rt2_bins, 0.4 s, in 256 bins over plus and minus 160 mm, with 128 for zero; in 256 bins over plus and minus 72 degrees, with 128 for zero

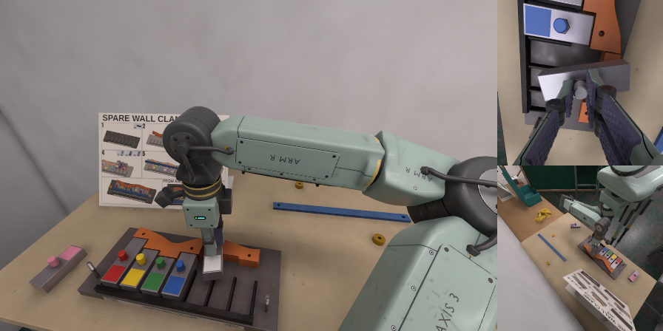R 481 189 110, 1 0 -100, 95 30 1, 14. Base. Camera 241 28 481, 80 27 -54, 32 -95 0

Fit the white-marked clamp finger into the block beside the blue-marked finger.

0 104 136 122 127 128 115 255 128 128 128
